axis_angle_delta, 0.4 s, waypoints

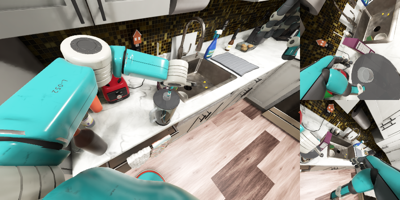R 299 -107 501, 0 0 -100, 100 0 0, 63, tips 10 -8 81, 14 69 82, 3 70 83, -8 70 80, -19 69 68. L 410 38 252, 0 1 -100, -94 -33 -1, 46, tips 10 -3 82, 16 -59 83, 4 -59 83, -6 -26 44, -14 -26 40. Camera 96 21 560, 60 18 -78, 29 -96 0

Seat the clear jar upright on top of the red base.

right position: 0.0 0.0 0.0; rotation: -0.99 0.12 0.00 0.1
left position: -3.2 1.0 0.4; rotation: -0.90 -0.38 -0.19 27.1; gripper: 4.7; thumb: 0.0 0.0 0.0; index: 0.0 0.0 0.0; middle: 0.0 0.0 0.0; ring: 0.0 0.0 0.0; little: 0.0 -0.1 -0.1
